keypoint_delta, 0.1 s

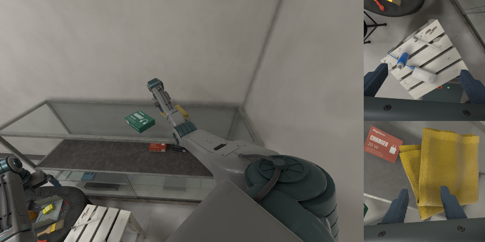R -114 508 777, 21 94 26, 85 -31 43, 48. L -624 627 251, 0 100 0, 75 0 67, 110. Camera 1617, 0 62 78, 100 0 0

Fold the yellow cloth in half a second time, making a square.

R502503505496500499498503497 L500500500500500500500500500
